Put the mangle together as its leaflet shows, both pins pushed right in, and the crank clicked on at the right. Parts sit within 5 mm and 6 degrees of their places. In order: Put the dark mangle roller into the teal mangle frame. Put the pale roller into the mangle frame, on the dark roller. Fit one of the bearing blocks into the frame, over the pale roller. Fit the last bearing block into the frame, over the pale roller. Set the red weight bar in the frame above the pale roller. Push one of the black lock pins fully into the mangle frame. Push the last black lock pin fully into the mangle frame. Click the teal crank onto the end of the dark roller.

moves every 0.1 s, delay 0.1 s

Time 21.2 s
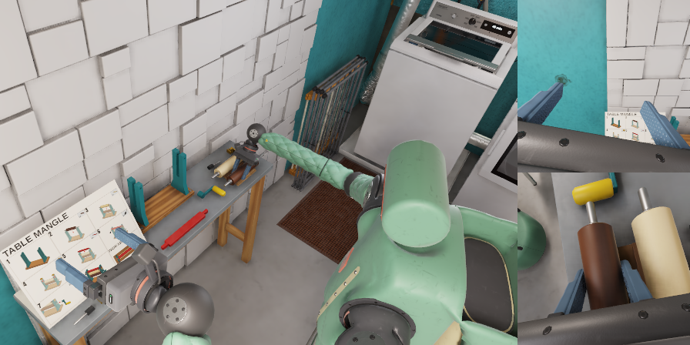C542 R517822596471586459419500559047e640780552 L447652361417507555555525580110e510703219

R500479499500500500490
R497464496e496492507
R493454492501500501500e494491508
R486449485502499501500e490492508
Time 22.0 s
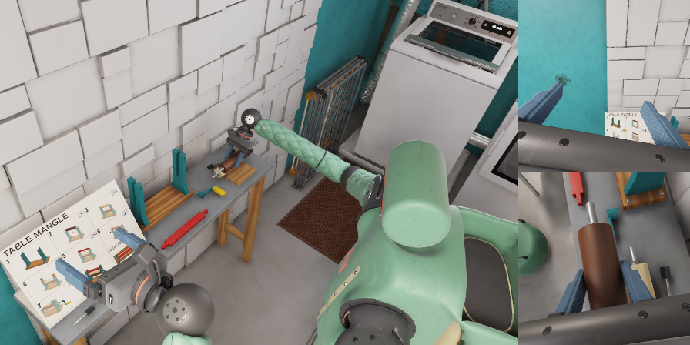C542 R505794585468586462419496558048e636776556 L447652361417507555555525580110e510703219

R467454468502500504500e469498504
R467455467502500504500e466498504
R466456467503500504500e463498503
R465459467503500504500e459498502
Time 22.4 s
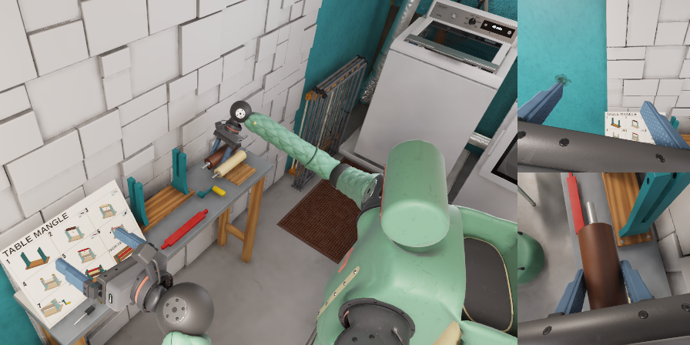C542 R491776571463586465419489558048e625775557 L447652361417507555555525580110e510703219

R462461467502500504500e455498500
R460464467502500503500e451497498
R457466467503500504500e448497496
R454471467504499504500e447498493
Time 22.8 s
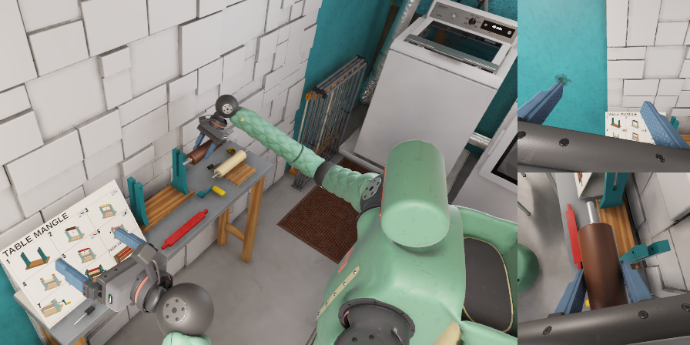C542 R474761557459585468420483558048e608774558 L447652361417507555555525580110e510703219

R453478468504500504500e447499490
R450486470503500505500e448500486
R447496472503500505500e449502483
R448506477503500504500e454503481
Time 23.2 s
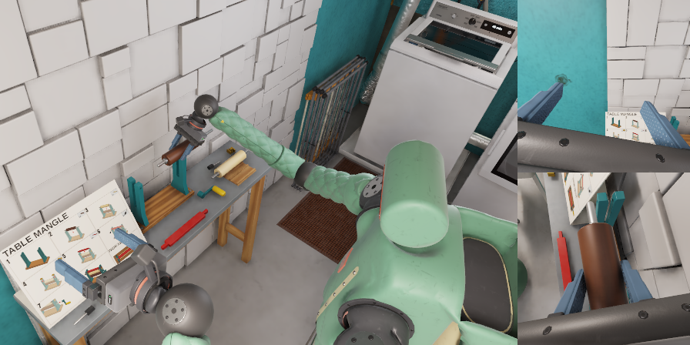C542 R452753544454584471421476556048e588774554 L447652360417507555555525580110e510702219

R454515483503500504500e463505481
R465519490
R477522495502501502500
R488519499
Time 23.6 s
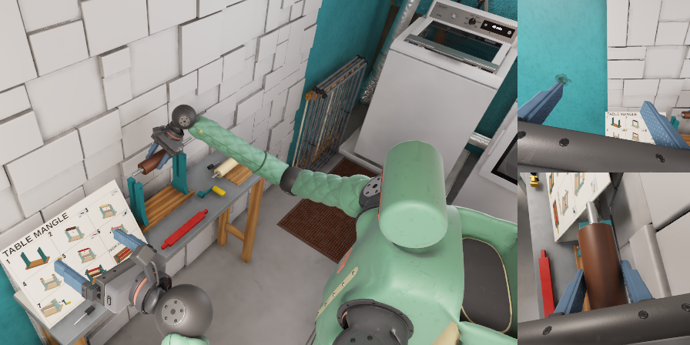C542 R434761536450583474422471555048e573775547 L446652360417507555555525580110e510702218

R497514500
R501508501
hold
hold
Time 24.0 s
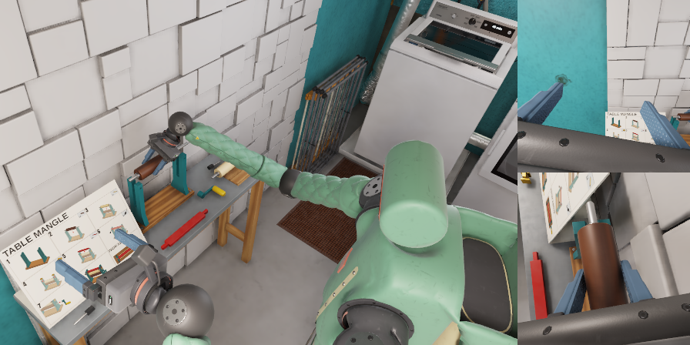C542 R431766536449582475423469555048e572777545 L447652360417507555555525580110e511702218

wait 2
R502498501
hold
R503498502
R503498503
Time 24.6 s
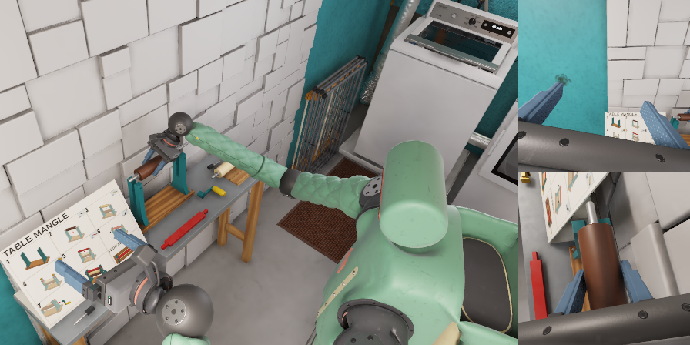C542 R431767536449582475423469556048e572777545 L447652360417507555555525580110e510702218

hold
R502498501
hold
R502498500
R502502501501500500500
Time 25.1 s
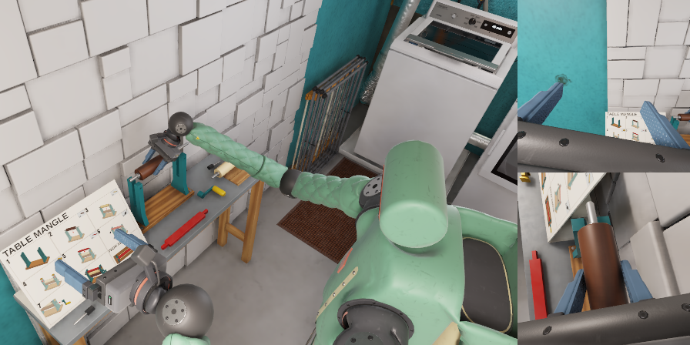C542 R431767537449582475423469556048e573777545 L447652360417507555555525580110e510702218

R502509502e498505495
R502514502
R502516500
R502519500
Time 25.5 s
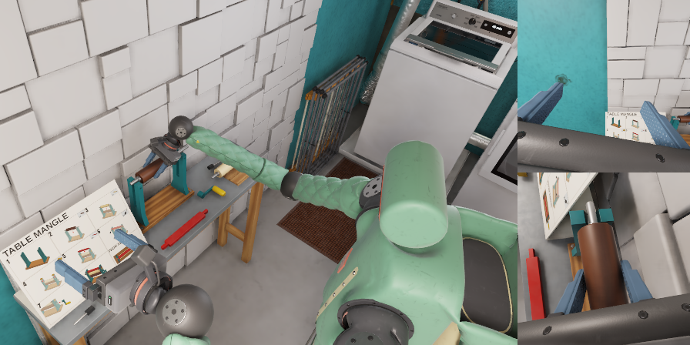C542 R432772537449583475423469555048e574779544 L447652360417507555555525580110e510702218

R502526501
R502532501e503512490
R501534501
R502534500501500500500
